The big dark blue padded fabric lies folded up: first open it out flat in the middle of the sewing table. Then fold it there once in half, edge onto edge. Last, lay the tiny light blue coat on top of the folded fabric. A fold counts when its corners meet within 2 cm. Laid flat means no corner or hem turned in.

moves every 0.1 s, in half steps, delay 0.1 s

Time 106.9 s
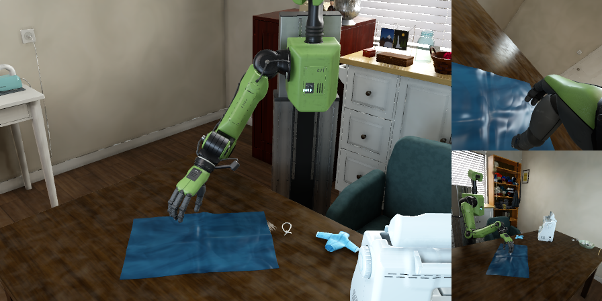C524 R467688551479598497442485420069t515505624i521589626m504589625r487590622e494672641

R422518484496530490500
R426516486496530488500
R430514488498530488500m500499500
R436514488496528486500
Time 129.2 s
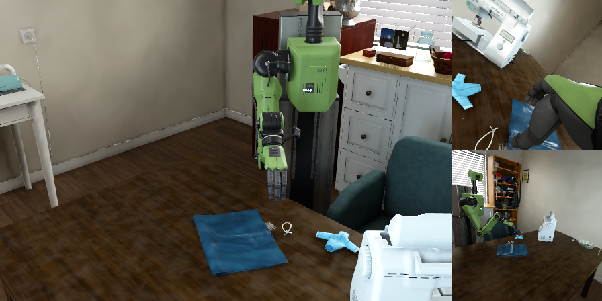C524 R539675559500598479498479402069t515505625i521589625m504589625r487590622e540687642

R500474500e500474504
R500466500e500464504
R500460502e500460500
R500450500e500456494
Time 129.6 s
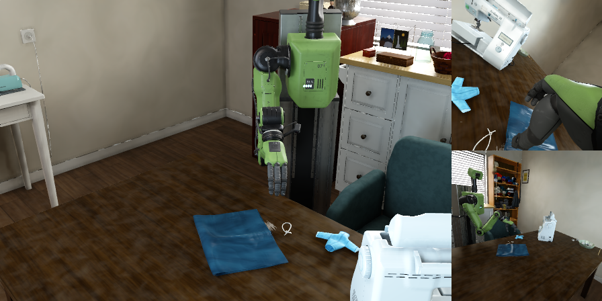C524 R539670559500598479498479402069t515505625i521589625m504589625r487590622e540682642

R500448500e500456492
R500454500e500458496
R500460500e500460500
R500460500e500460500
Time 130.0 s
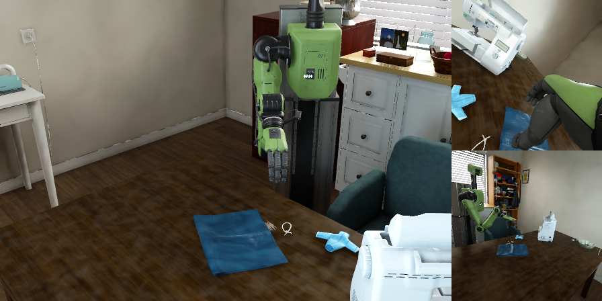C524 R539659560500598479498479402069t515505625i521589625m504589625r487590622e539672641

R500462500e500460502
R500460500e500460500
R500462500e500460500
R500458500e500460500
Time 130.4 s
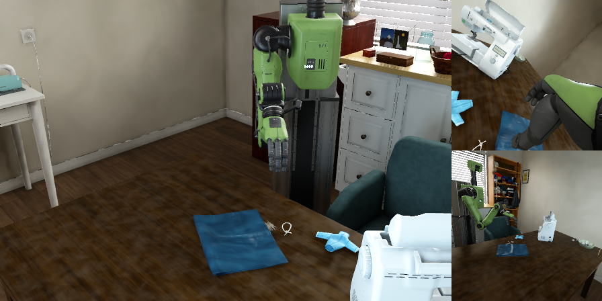C524 R539651560500598479498479402069t515505625i521589625m504589625r487590622e539663641

R500460500e500460502
R500460500e500458500
R500458500e500458500
R500458500e500458500
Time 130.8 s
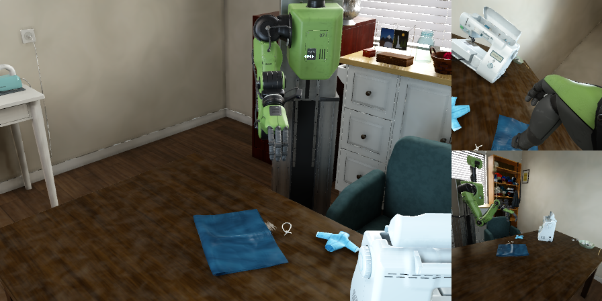C524 R539642560500598479498479402069t515505625i521589625m504589625r487590622e539654641

R500460500e500458502
R500458500e500458500
R500458500e500458500
R500460500e500458502
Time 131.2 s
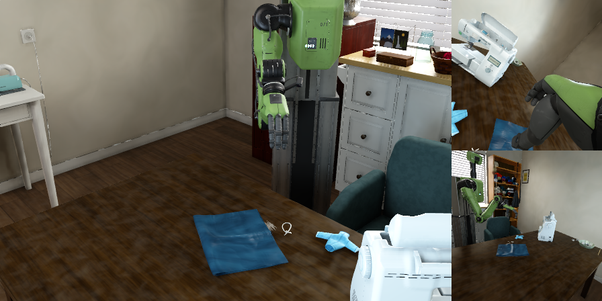C524 R539633560500598479498479402069t515505625i521589625m504589625r487590622e539645641

R502460500e500458502
R502458500e500458500
R500464500e500460504
R500472500e500466510
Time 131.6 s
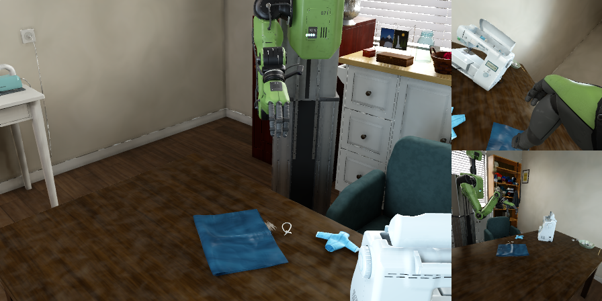C524 R539623559500598479498479402069t515505625i521589625m504589625r487590622e539636641

R500484500e500478506
R500494500
R500498500
hold
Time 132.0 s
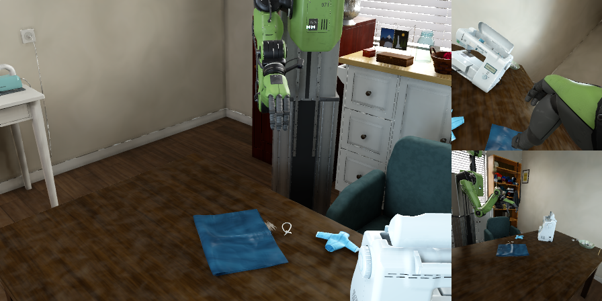C524 R539620560500598479498479402069t515505625i521589625m504589625r487590622e540631642

hold
hold
R510516496502498498500
R522538489506498496500t500499500m500501500r500501500
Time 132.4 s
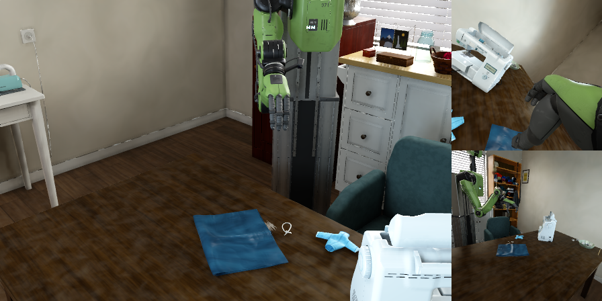C524 R539620559500598479498479402069t515505625i521589625m504589625r487590622e539631642

R534560483510496492500
R541574477512494492500i500501500
R545582475512494492500
R547582475512494492500t500499500m500501500
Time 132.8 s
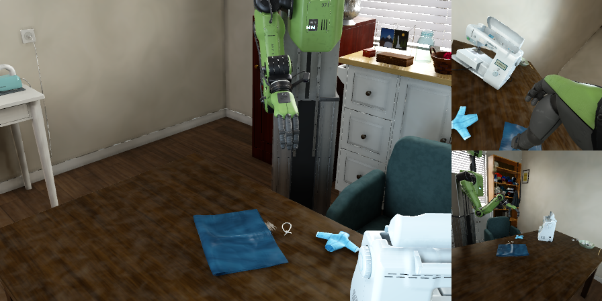C524 R547634555506599487500487401071t515504625i521590625m504590625r487590622e545631644

R545580477516492494500
R545576477522492495500i500501500r500501500
R537564479522494495500
R522534487512496498500
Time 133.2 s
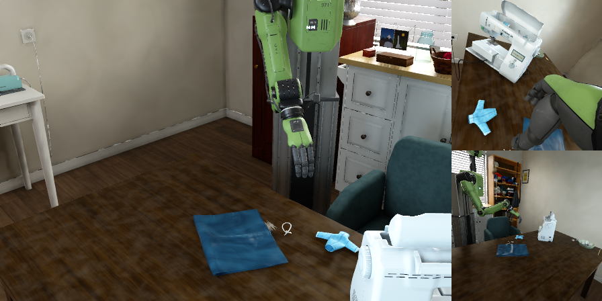C524 R557651551511599502506501400072t515503625i521590625m504590625r487591622e550630643

R506508496
R500498500500500500500
hold
hold
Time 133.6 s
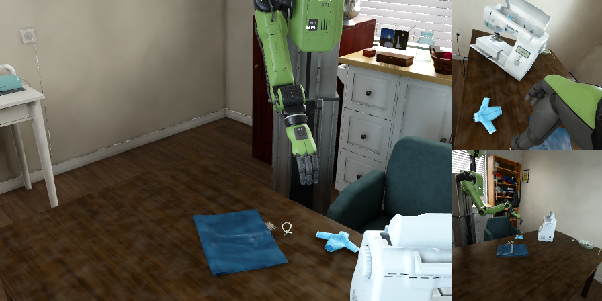C524 R558654550512599506507505400072t515503625i521591625m504590625r487591622e551629640

R500516488500500502500t500499500i500501500m500501500r500501500
R501536478500498502500
R511556468502496502500m500501500
R523570461502496502500
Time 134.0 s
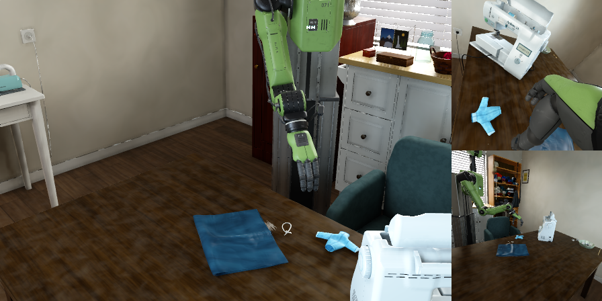C524 R559659547511599506508505400074t515502625i521591625m504591625r487592622e550628639

R531578463502494500500
R535582469500494500500
R539582479500492500500
R540580487500492500500
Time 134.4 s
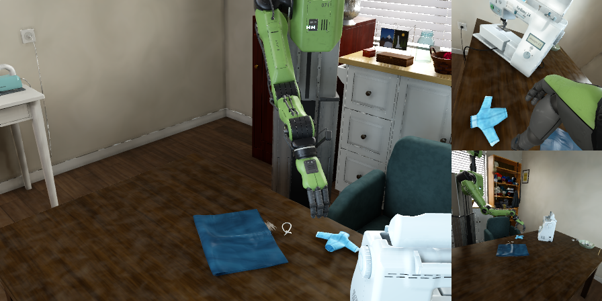C524 R565677539510599509512507401074t515502625i521592625m504592625r487592622e551625633

R538574495500494500500
R536564503500494500500
R530546505500496500500
R522528505500498500500
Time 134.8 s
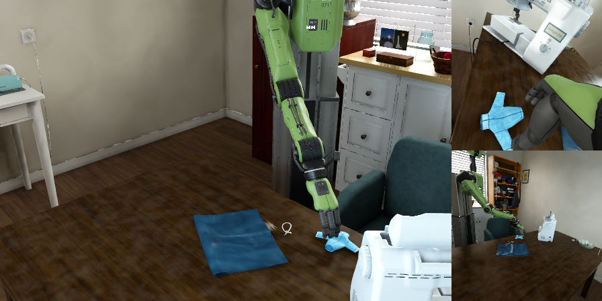C524 R573692539510599510517508402074t515502625i521592625m504592625r487592622e553621627

R512514504500498500500
hold
hold
hold
R506506504
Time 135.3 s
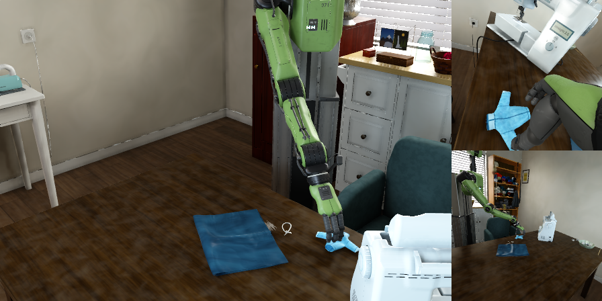C524 R575695539510599510518508402074t515502625i521592625m504592625r487592622e554619625

R512514506500498500500
R520524507498498500500
R526530505494498498500
R520532503490498500500
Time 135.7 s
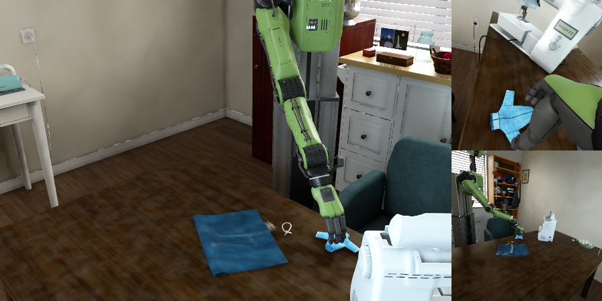C524 R578698540510599510520508402074t515502625i521592625m504592625r487592622e554619625

R508530504488500500500
R502526504490500500500
R502520504492500500500
hold
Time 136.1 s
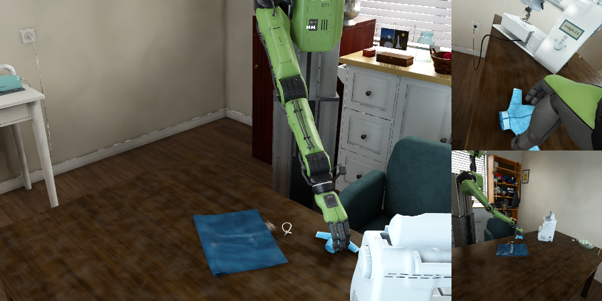C524 R581705541510599502520500402074t515502625i521592625m504592625r487592622e555617623

R500502500498500500500
hold
Rt500503500i500495500m500496500r500496500
Rt500510500i500488500m500488500r500488500
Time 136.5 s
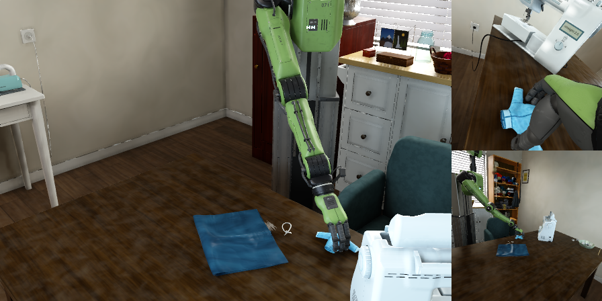C524 R581706541510600500520498402074t515502625i521592625m504592625r487592622e555617623

Rt500510500i500488500m500488500r500488500
Rt500510500i500488500m500488500r500488500
Rt500509500i500488500m500488500r500488500
Rt500509500i500488500m500488500r500488500
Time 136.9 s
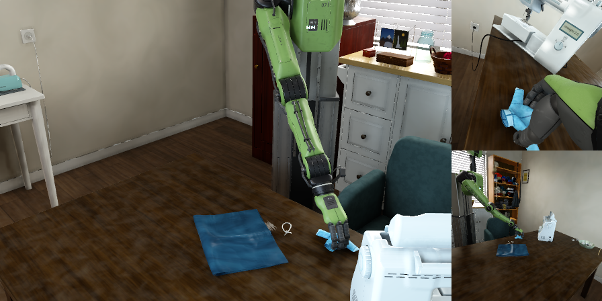C524 R581706541510600500520498402051t515512625i521578625m504579626r487579622e555617623

Rt500510500i500488500m500487500r500488500
Rt500511500m500492500r500490500
Rt500512500i500494500m500494500r500494500
Rt500503499m500498499r500493500
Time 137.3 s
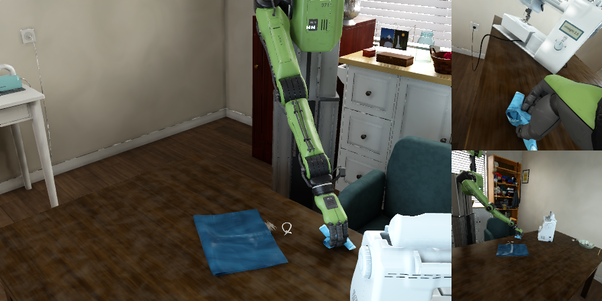C524 R581706541510600500520498402024t515524625i521564626m504564626r487564622e555617623

Rt501506498i500494499m500495499r500492500
Rt501510497i500491498m500493499r500492500
Rm500494499
Rt500507498
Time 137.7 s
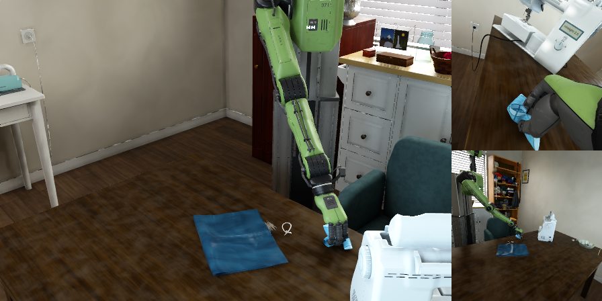C524 R581706541510600500520498402009t516533623i521557625m504558625r487555622e555617623

Ri499497499m500498499r500498500
Rt500501500i500498500m500499500
Rt500498501i500499500
Rt500497501i500500501r500499500
Rr500498500
R496494500502500500500t500498501
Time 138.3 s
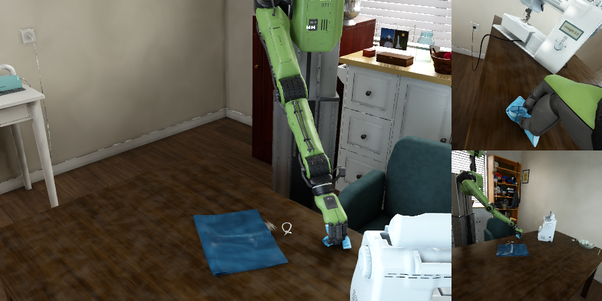C524 R581706541510600500520498402002t515536623i521553625m504554624r487551622e555617623

R492484500504500500500t500498501m500500501
R484470498508502500500
R478460501512502500500m500499500r500499500
R476456501512502502500
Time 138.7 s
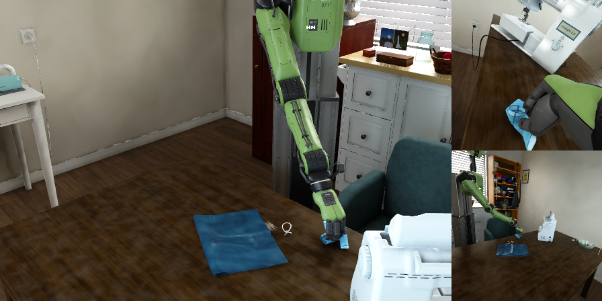C524 R578701541510599504519502402005t515534624i521553625m504554625r487549622e555620626

R478462501508500502500m500499500
R488478500504500500500
hold
hold
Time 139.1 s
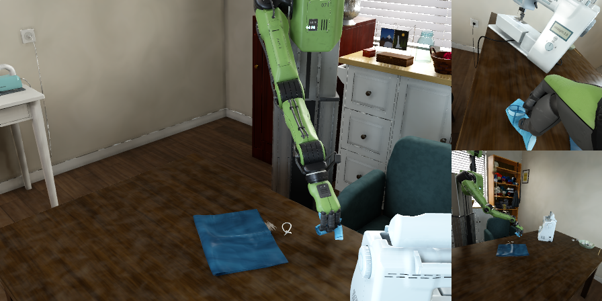C524 R575694541509599509519508402004t515534624i521553625m504553625r487549622e554622629

R500500498500500500500
R498498498
R482492501500502502500
R462486503498504504500
R440480504496506506500
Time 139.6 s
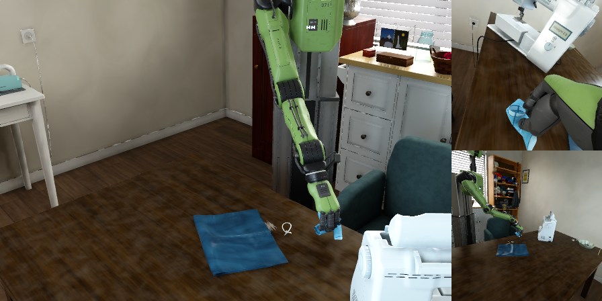C524 R573694541509599509518508402004t515534624i521553625m504553625r487549622e553622629

R420478506494508508500
R412480508492508510500
R410486509490508512500
R410492509492510512500
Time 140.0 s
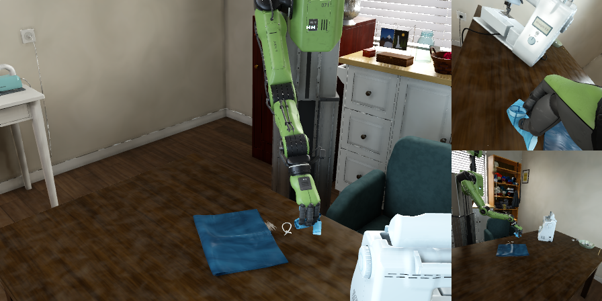C524 R557689542503600505512504401004t515534624i521553625m504553625r487549622e548627636

R410494509494510512500
R410498509496510512500
R410504509498510510500
R408508507498512510500
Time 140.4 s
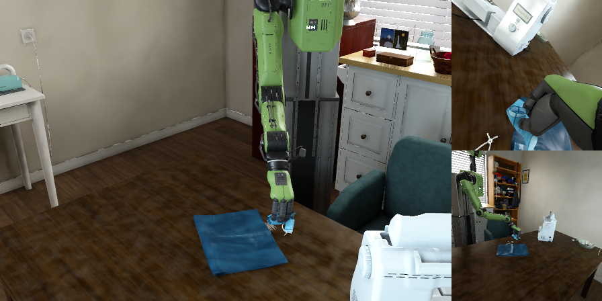C524 R538688544495600500505500400004t515534624i521553625m504553625r487549622e538630641

R408512507500512510500
R410518507500510510500
R416522504500508510500
R434536504500506508500
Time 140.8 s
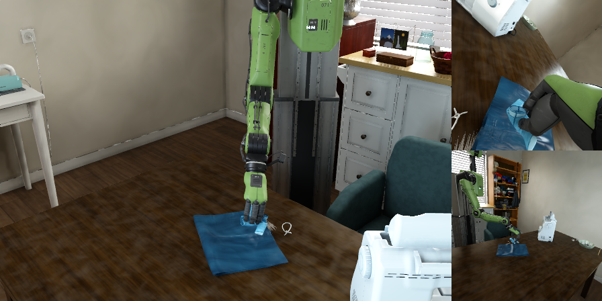C524 R518691546487599500497500400004t515534624i521553625m504553625r487549622e528630642

R456548503500502506500
R476546503
R488532500
R496516500
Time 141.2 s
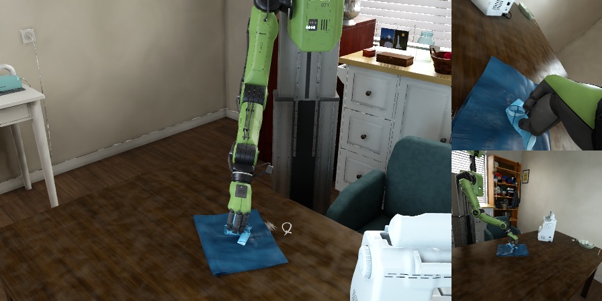C524 R507700546483599501494500400004t515534624i521553625m504553625r487549622e524628639

hold
R500500500
hold
hold
Rt500495501i500506501m500506501r500507501
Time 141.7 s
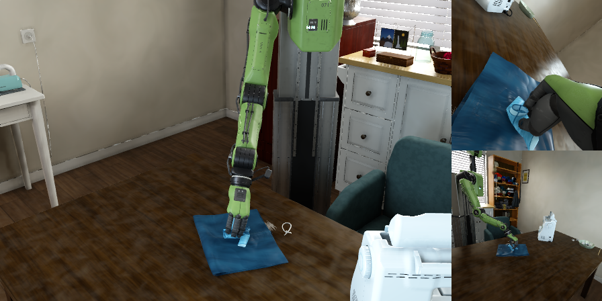C524 R507702546483599501494500400004t515534624i521553625m504553625r487549622e524627638

Rt500487501i500518502m500513501r499520502
Rt500482500i500521500m500524500r500528500
Ri500517499
Rt500492500i500511499m500512499r501511498
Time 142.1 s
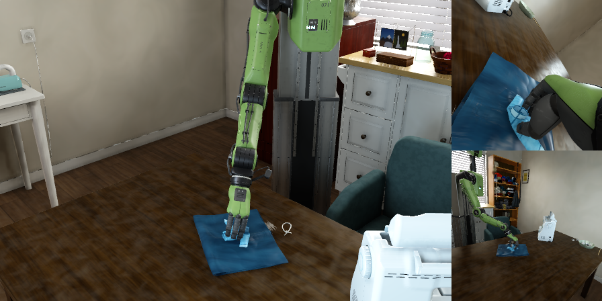C524 R507702546483599501494500400030t515522625i521569627m504567626r487567624e524627638

Rr501505499
hold
hold
hold
